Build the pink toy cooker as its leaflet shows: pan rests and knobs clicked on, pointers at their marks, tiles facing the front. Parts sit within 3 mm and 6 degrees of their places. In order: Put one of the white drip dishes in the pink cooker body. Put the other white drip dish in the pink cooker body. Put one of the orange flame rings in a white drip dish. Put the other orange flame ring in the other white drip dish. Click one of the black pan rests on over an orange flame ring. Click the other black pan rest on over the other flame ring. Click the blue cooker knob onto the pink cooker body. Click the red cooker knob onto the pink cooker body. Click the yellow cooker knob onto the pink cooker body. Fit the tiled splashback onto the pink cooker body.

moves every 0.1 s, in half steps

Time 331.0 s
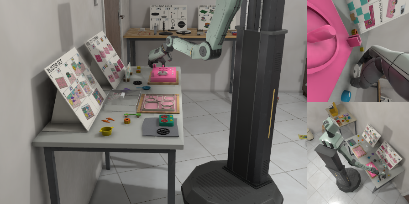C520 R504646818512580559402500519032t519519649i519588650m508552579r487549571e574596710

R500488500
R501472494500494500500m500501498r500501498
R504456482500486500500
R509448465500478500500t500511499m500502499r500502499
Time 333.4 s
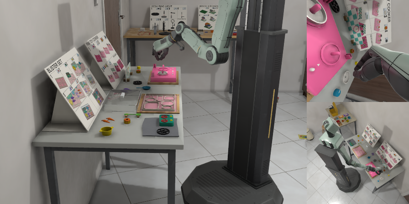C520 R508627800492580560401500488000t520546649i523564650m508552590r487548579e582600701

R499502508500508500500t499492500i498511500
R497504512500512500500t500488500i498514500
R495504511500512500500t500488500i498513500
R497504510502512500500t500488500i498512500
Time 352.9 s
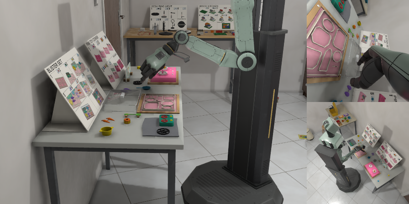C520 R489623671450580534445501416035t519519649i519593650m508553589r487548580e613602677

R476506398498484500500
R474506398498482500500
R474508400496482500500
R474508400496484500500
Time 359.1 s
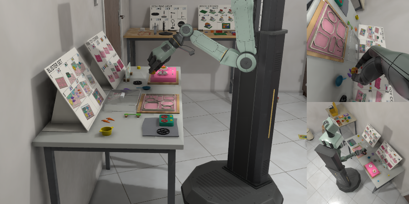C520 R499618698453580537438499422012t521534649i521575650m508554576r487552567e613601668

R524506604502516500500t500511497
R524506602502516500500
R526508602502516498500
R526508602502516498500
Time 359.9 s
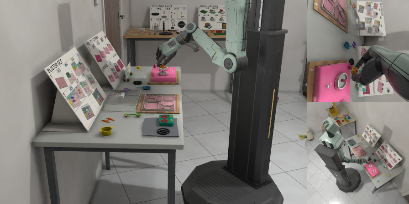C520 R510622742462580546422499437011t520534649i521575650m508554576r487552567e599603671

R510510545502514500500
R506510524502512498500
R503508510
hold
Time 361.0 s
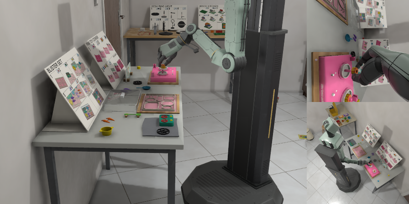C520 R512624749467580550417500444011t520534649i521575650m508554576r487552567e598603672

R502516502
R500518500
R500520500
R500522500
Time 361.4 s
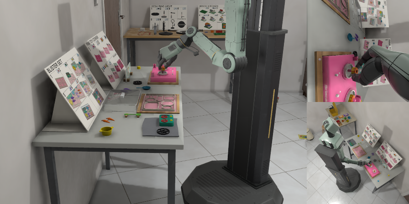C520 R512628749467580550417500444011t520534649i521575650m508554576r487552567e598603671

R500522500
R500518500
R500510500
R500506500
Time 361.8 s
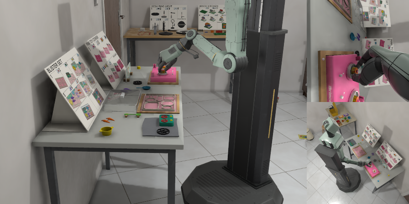C520 R512632749467580550417500444011t520534649i521575650m508554576r487552567e599603670

hold
hold
R500502500t502508498i500492498
R500500500t501503499i500497499
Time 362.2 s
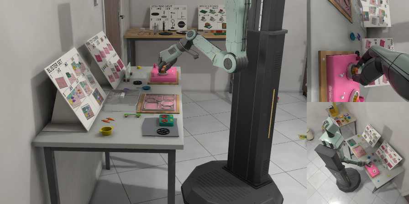C520 R512632749467580550417500444011t519534648i521575650m508554576r487552567e599603670

R500498500t500499500i500501500
R500494500
R500486500t500499500
R500482498t500499500i500501500
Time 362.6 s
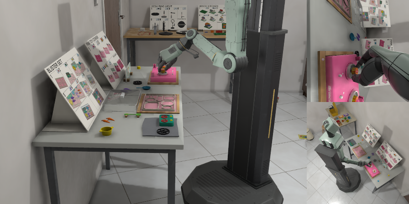C520 R512631749467580550417500444014t519533649i521577650m508554576r487552567e599603671

R498480480500490500500t500497500i500503500
R494480458500480500500t500493500i499508500m500499503r500499503
R491486431500474500500t501490500i499510500m500500507r500499506
R489492409500468500500t501488500i499511500m500500507r500499507
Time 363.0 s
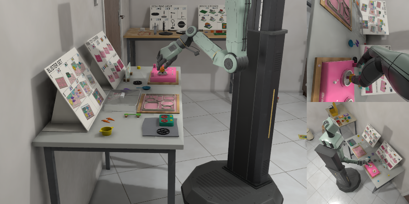C520 R511627742462580547423501436021t519528649i521582650m508553577r487551569e600603669

R488496399498464500500t500489500i499511500m500500507r500499507
R488498395498462500500t500490500i499511500m500499506r500499506
R488498397498464500500t500490500i500511500m500499506r500498505
R488498397498464502500t500489500i500511500
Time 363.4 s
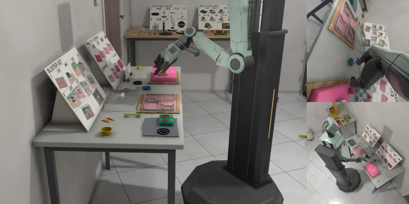C520 R507626716450580534445501416043t519513649i519598650m508553587r487549578e606602665

R490500394498464502500t500493500i500508500
R492500396498464500500
R494500396498462500500
R492500396498462500500
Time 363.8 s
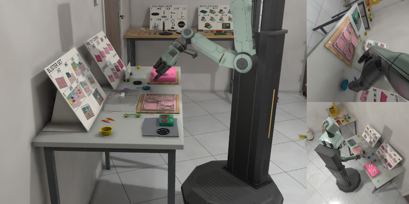C520 R505626692443580519470501405054t519506649i519606650m508552589r487548579e612601666

R492500396498464500500
R494500396496464500500
R496502394496464500500
R496502396498464500500
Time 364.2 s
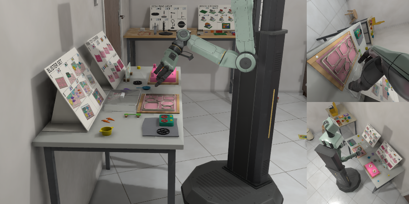C520 R504626671440580505493501400054t519506649i519606650m508552589r487548579e613601671

R496502396498462500500
R496502396496462500500
R498502396496464500500
R500504394498464500500
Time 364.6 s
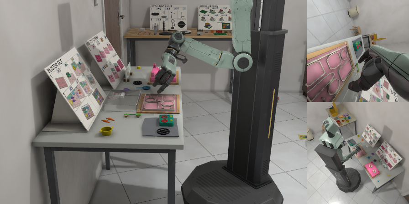C520 R503627645441580487524501403054t519506649i519606650m508552589r487548579e608602677

R500504396498462500500
R500504396496462498500
R500504396496464498500
R502506395498464500500
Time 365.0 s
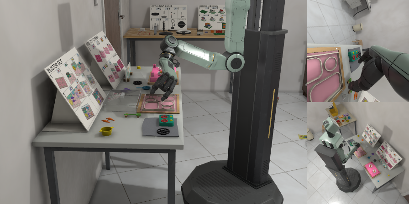C520 R504628621447580471549501413054t519506649i519606650m508552589r487548579e596603678

R504506395498464500500
R504506393498464498500
R504508395498462498500
R506510395498462498500
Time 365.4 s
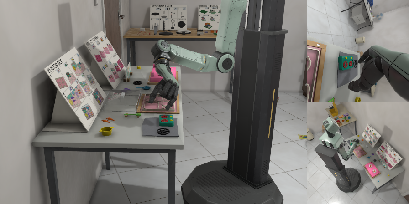C520 R505629600456580460568501427054t519506649i519606650m508552589r487548579e581602672

R506512395498464500500
R506514399498464500500
R506516415498464498500
R504518433498466498500
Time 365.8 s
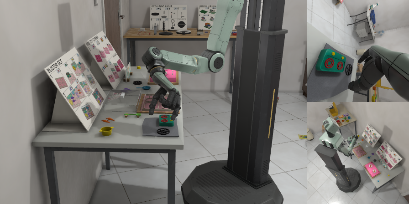C520 R508633575471580448588500452054t519506649i519606650m508552589r487548579e567598661

R502518460498476500500
R502516480500486500500
R501510494500494500500
hold
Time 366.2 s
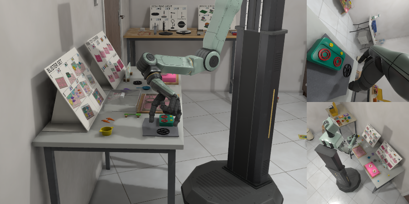C520 R508636569478580444593500464054t519506649i519606650m508552589r487548579e562595656

hold
hold
hold
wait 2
R500512500t500505500i500499500
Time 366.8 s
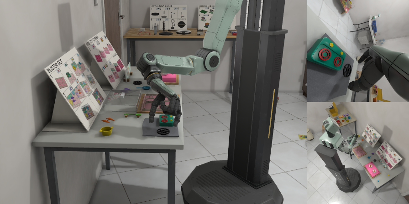C520 R508637569478580444593500463054t519506649i519606650m508552589r487548579e562596656

R500524502t500506500i500497500
R498528502t500506500
R498528502t500505500i500497500
R500526500t500504500i500497500
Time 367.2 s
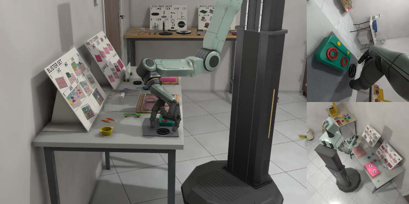C520 R508643569478580444593500464045t519513649i519603650m508552589r487548579e562596656

R500522500t500504500i500497500
R500514500t500504500i500497500
R500508500t500504500i500496500
Rt500504500i500496500
Rt501504500
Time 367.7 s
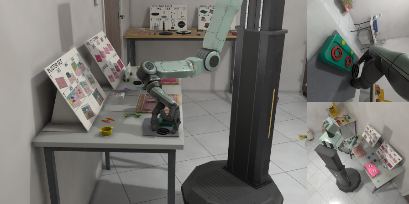C520 R508646569478580444593500463038t518518649i519598650m508552589r487548579e562596656

Rt501504500i501495500
hold
Rt501503500i501495500
Rt501503500i500495500
Rt501503500i500494500
Rt501503500
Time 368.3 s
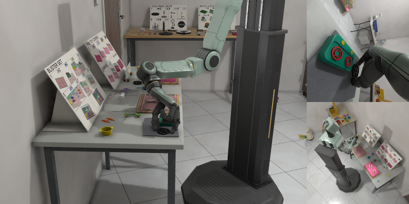C520 R508646569478580444593500463032t519522649i519593650m508552589r487548579e562596656

Rt501504500i501494500
Ri501493500
Rt501500500i501497500
Rt501504499i501494499m500500498r500500499
Rt501507499i501491499m500500496r500500496
hold
Rt501508499i501491499m500500496r500500496
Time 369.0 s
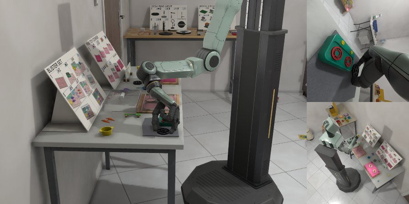C520 R508646569478580444593500463029t519523648i519590650m508553586r487548576e562596656

Rt501509499m500500496r500500497
R500498500m500500496r500500497
R500488500m500500496r500501497
R501470506500504500500m500500496r500501497
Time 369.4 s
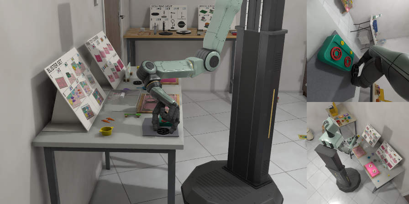C520 R508645569478580444593500463028t519523649i519590650m508553582r487548573e562596656

R499452514500514500500
R497444536500524500500m500500497r500501497
R496442563500532500500
R494450581500536500500m500501498r500501498
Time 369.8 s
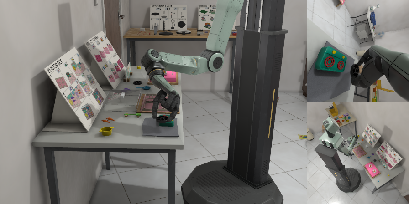C520 R507633577469580449586500448028t519524649i519590650m508553577r487550569e569599662

R493460591500536500500r500501498
R493470595500536500500
R493476597500536500500
R493480599500536500500
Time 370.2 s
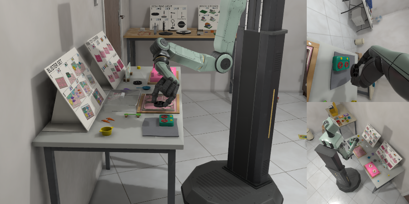C520 R505625598456580459568500427029t519524649i519590650m508554576r487551567e582602673

R495484599500538500500
R495488599502538500500
R495490599502536500500
R497492601502536500500
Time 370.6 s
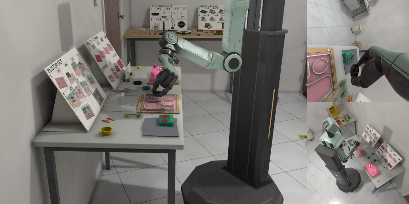C520 R504622621447580472546499411029t519524649i519590650m508554576r487551567e596603678

R497494601502538500500
R497494601502538502500
R499496599502538502500
R501496598502538500500
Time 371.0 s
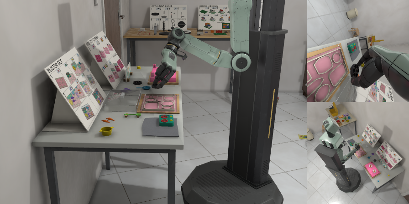C520 R503620644441580488519499402029t519524649i519590650m508554576r487551567e607603677

R499498600502536500500
R499500600502536500500
R501500600504538500500
R503500600504538500500
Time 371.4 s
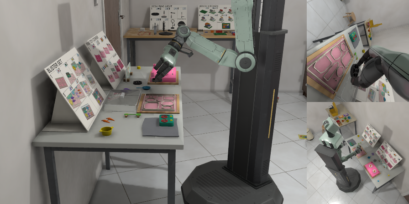C520 R503620664440580502496499400029t519524649i519590650m508554576r487551567e613601672

R505502600502538500500
R506502602502538500500
R504502602504538500500
R505504600504538500500
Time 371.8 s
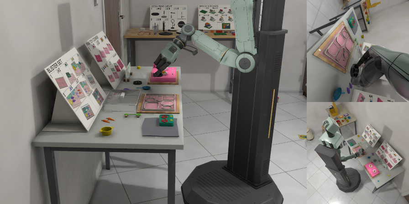C520 R505620690443580520465499406029t519524649i519590650m508554576r487551567e613601666

R505506600502538500500
R508506602502538498500
R508506602502538498500
R508506602502538500500
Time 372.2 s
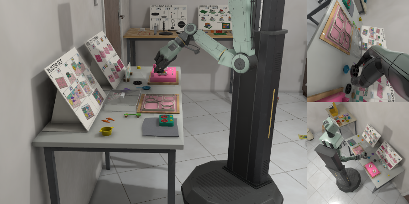C520 R507621712452580535440499420029t519524649i519590650m508554576r487551567e608602664

R510506602502538500500
R512508601504538500500
R512508601504536500500
R511510591502536498500
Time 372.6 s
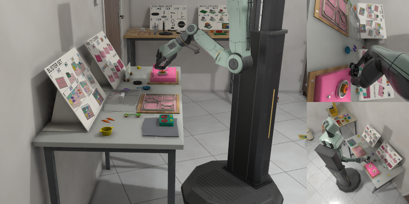C520 R510622735463580547421499439029t519524649i519590650m508554576r487551567e603602667

R507510576502538498500
R505510554502532500500
R503510532502520500500
R504508516502510500500
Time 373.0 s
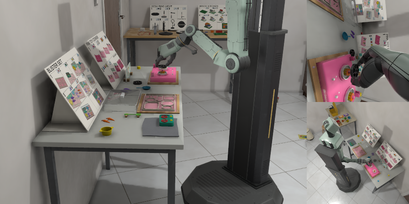C520 R512625748475580554409500458029t519524649i519590650m508554576r487551567e601603669

R501504506502504500500
hold
hold
hold
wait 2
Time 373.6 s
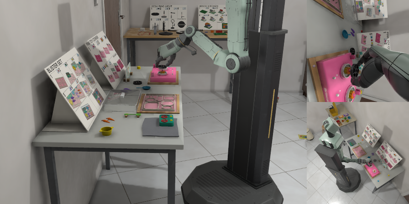C520 R512625749476580555409500459029t519524649i519590650m508554576r487551567e601603668

R500506502
R500512504
R502512502
R502512500
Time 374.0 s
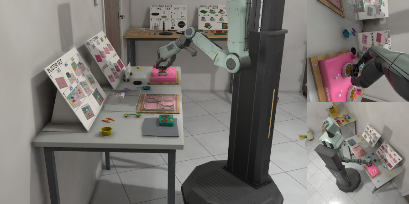C520 R512627749476580555409500459029t519524649i519590650m508554576r487551567e602603668

R500512500
R500512500
R500510500
R500506500
